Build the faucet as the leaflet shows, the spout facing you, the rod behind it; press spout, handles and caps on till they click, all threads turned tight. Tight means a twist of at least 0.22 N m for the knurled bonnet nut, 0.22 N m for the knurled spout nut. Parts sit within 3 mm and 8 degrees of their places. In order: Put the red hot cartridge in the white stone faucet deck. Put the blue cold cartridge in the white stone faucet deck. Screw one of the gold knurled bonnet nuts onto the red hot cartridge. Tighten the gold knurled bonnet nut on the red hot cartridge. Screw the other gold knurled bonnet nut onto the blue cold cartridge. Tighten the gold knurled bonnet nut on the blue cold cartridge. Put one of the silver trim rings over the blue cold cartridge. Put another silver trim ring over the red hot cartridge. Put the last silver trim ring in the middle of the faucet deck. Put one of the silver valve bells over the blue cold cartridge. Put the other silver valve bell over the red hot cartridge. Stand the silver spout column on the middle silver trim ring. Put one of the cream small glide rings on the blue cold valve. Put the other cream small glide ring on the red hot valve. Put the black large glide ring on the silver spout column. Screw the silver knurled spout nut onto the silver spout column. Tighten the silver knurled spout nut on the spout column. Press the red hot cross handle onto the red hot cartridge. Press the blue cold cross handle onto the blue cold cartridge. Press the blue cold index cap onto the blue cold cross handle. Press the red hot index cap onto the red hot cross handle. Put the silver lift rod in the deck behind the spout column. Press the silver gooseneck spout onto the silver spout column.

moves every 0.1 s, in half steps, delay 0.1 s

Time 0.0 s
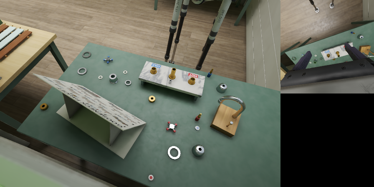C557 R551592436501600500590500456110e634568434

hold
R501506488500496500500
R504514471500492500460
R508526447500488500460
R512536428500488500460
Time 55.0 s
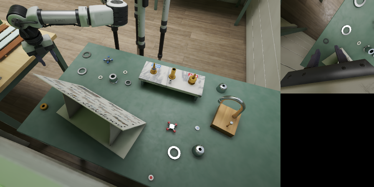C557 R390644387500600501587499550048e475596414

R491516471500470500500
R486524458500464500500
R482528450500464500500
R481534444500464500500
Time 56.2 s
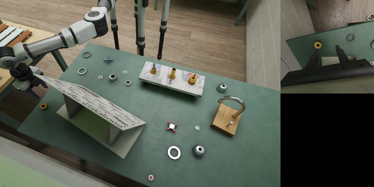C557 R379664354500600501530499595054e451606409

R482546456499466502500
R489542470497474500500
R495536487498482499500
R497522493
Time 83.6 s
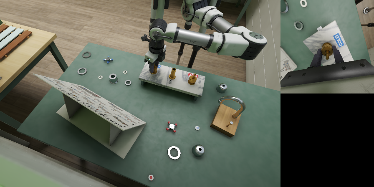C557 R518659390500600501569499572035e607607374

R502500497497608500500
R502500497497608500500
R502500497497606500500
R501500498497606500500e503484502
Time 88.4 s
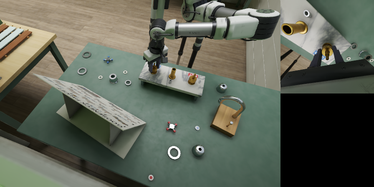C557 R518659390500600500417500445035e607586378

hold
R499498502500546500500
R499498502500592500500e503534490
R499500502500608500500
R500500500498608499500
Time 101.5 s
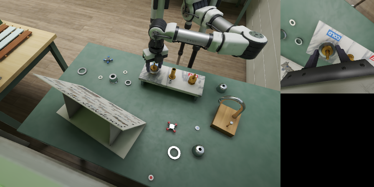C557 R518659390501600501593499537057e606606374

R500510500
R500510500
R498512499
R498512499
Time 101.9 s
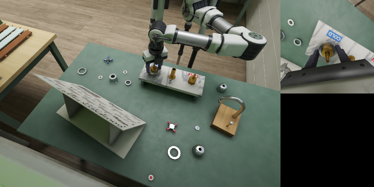C557 R518661390501600501593499537057e606607374

R500510500
R500508500499500502500
R500506500
R500502500500500500513
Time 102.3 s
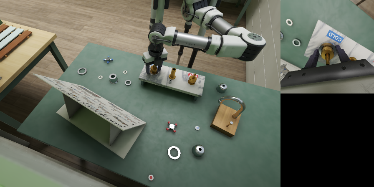C557 R518663390500600501593500536057e607608374

hold
hold
hold
hold
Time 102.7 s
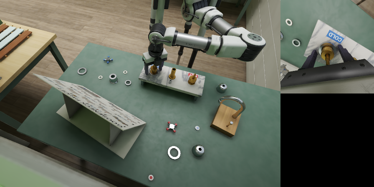C557 R518664390500600501593500536070e606608374

hold
R501480496e500500500
R502462487500500500506e503490502
R507458459
R514462429
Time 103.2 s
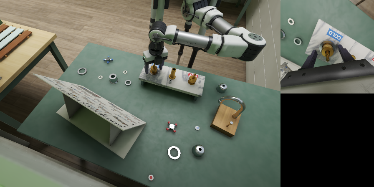C557 R518660389500600500593500537070e607607374

R517472407
R520486396
R521494392
R521500392
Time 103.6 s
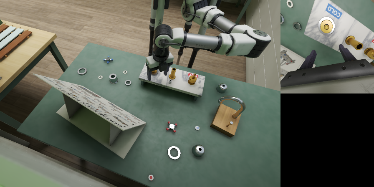C557 R521654370500600501593500536076e611605376

R519506393
R519508393
R518510392
R519514391
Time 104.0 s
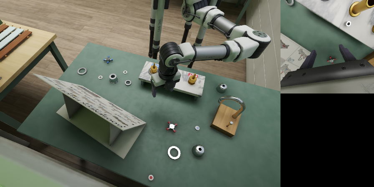C557 R526654347500600501593500536076e611606376

R519518393
R518520395
R517524394
R517528394
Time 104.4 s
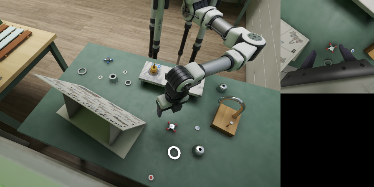C557 R531658324500600501593499536076e605608373

R517534397
R517538400499500502500
R514546407
R512554418
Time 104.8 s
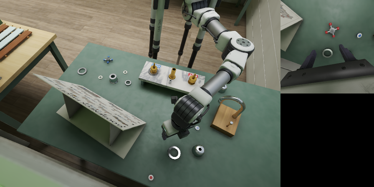C557 R535664301500600501593500536076e594611369

R507554449
R502546477
R500528493
hold
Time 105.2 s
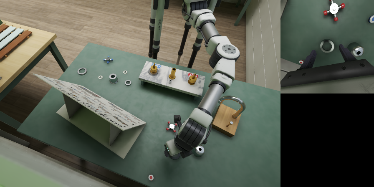C557 R537674289499600501593500536076e584616367

hold
hold
hold
R498514499500502500500
R498526499
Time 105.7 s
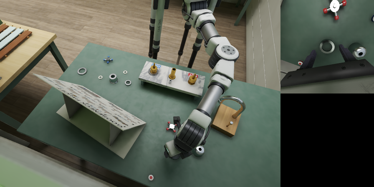C557 R537676289500600500593500536076e584616367

R497530500501500498500
R499526502501498498460
R499514502500500500460
R500504500498502499460
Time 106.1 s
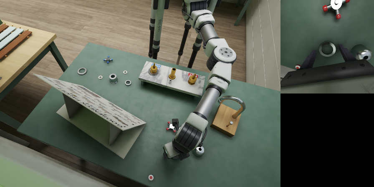C557 R537681289500600501593499536076e582619367

R500500500498502499460
R500500500500500500460
R501500498500500500490
R500500500500500500490
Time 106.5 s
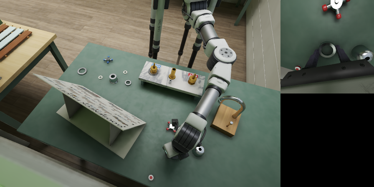C557 R537682289501600500594499535056e583619367

R500500500500500500490
hold
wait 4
R500478503
R503454507
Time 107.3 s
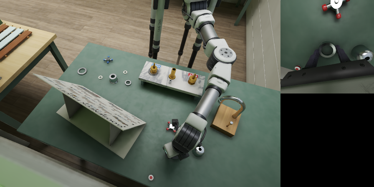C557 R537682289501600500594499535056e583619367

R509434526
R517426549e570472515
R526428567
R530436578
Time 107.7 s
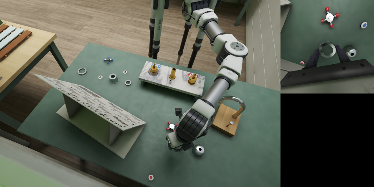C557 R539668297501600499594500535056e591613368

R532442586502498501500
R532448589
R535454592
R534458593
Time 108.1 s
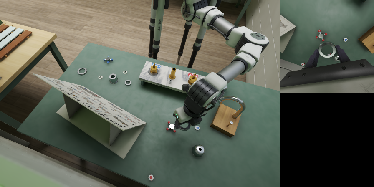C557 R546656315500600499593500536056e610608375

R535462596
R535464596500500500500
R535468596e564462555
R535472599e560456560
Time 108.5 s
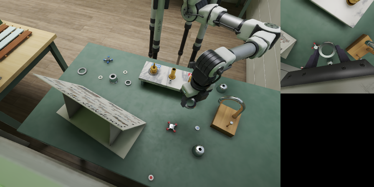C557 R553648336500600499593501536056e625604385

R536476602
R537480600
R535488599
R535498596
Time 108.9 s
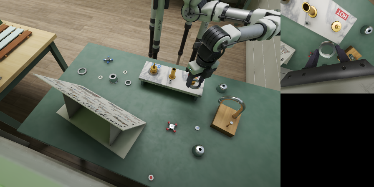C557 R561643357500600499593501536056e638598399

R527516576
R518532550
R509542526
R503540510500498500500
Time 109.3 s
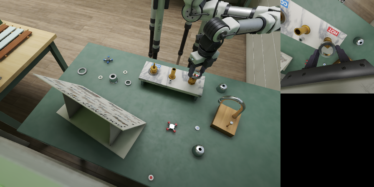C557 R566648372500600500593500536056e647600410

R502526501
R500508500500500500500
hold
hold
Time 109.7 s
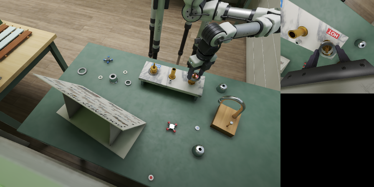C557 R566652372500600500593500537056e648603410

hold
R500502500
R499506502503500500500
R496510502504500498500
R497510500503500500500
R500510500
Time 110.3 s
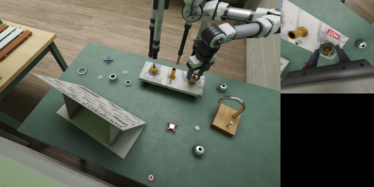C557 R565653373500600502593499537056e647603409

R500512500
R500512500
R500510500
R500510500
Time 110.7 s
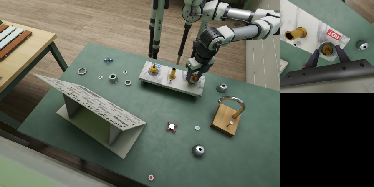C557 R565656373500600502593499537056e647605409

R500512500
R500512500
R500510500
R500510500
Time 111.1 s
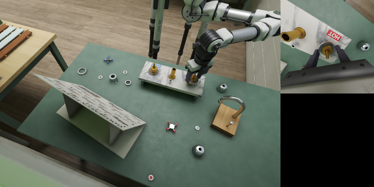C557 R565658373500600502593499537056e647606409

R500510500
R500510500
R500512500
R500512500
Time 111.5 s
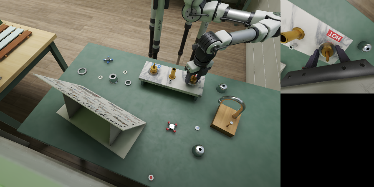C557 R565661373500600502593499537056e647607409

R500510500
R500510500
R500508500
R500504500
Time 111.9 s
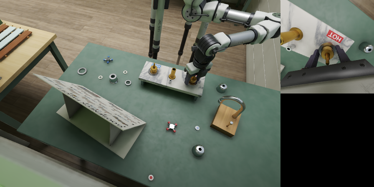C557 R565663373500600502593499537056e647608409

R500502500500500500514
hold
hold
hold
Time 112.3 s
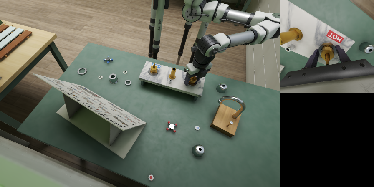C557 R565664373500600502593499537064e647609409

hold
hold
R500478500
R500454500
R492430501
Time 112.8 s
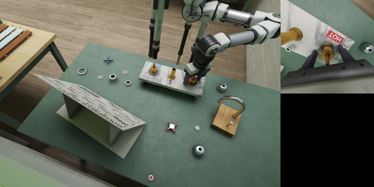C557 R565662373500600502593499537070e647608409

R479416505500500500506
R452420512
R424436520
R406454522
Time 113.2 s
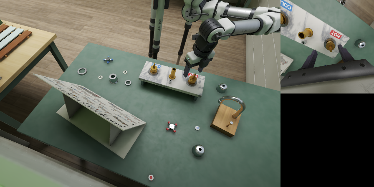C557 R560646374500600502593499537070e644599406

R399470524
R397482525500502500500
R395488523
R394494525
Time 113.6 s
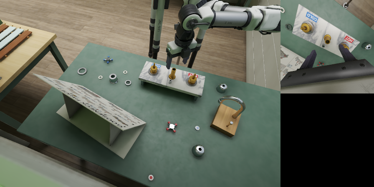C557 R539638378501600501593499537076e628589391

R394498525
R395504526
R394506525
R395508523
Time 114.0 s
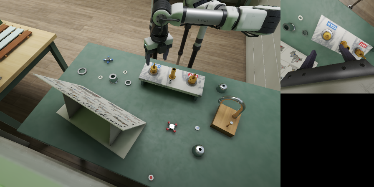C557 R516638383501600501593498536076e606583379

R397510525e390526461
R397514525e390536466
R395518523
R397518525
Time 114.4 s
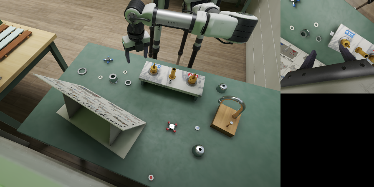C557 R493640388501600501593498536076e581586371

R397518525
R398522523
R398524523
R398526523
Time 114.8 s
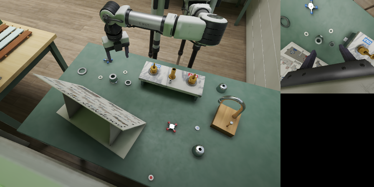C557 R471644393501600501593498536076e558587371

R399528521
R401532522
R402534521
R402538521
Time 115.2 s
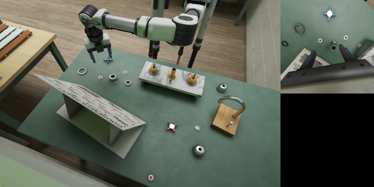C557 R449651398501600501593499536076e536591376

R403542522
R404546520
R408552518
R420560516
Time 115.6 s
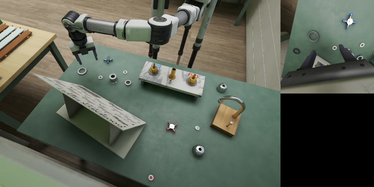C557 R427659403501600501593499536076e516598386

R435566512
R459560505
R484548498
R498526496
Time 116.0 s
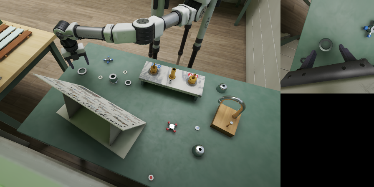C557 R413672406501600500593499536076e502607397

R500510497
hold
hold
hold
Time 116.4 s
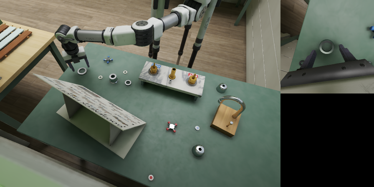C557 R413676406500600500593500536076e502609397

hold
R498512499
R498526499
R500530497
R501526498500500500460
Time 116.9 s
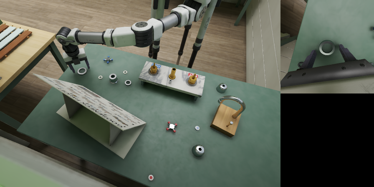C557 R413679406500600500593500536076e502610397

R500514500500500500460
R500504500500502500460
R500500500
hold
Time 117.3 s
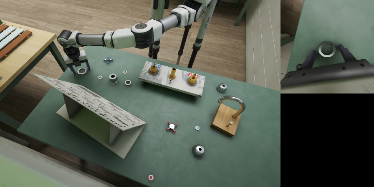C557 R413682405500600500594500535076e502612397

hold
hold
hold
R500500500500500500460
R500500500500500500460
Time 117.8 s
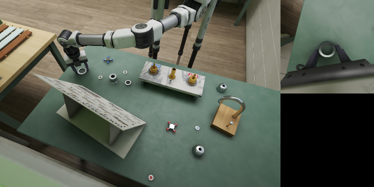C557 R413682405500600500594500535057e502612397

R500500500500500500490
R500500500500500500490
R500500500500500500490
hold
R500488500
R504468498
R522448496
R549436490500502500500
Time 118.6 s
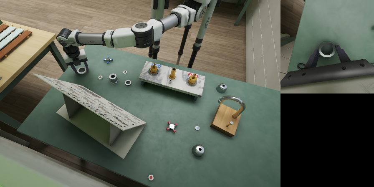C557 R413679405500600500594500535057e502610397

R572434485
R584440481500502500500
R592448482
R596454482501502498500
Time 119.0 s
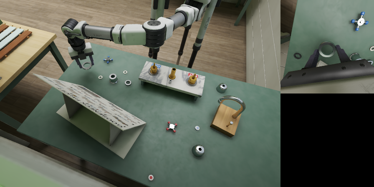C557 R427666403500600499594501534057e516601385

R600458480501502498500
R601460479501502498500
R601464479
R601466479500502500500
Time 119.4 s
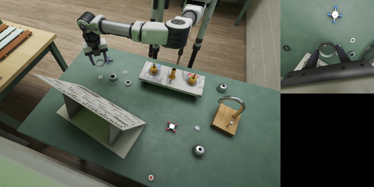C557 R448656399500600500594501533057e536594375

R603468480500502500500
R603470480501502498500
R603474480501502498500
R604476478
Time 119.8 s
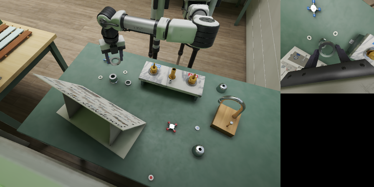C557 R471650395499600500595501532057e558589370

R604476478501502498500
R606478479
R606480479498502499500
R606482479
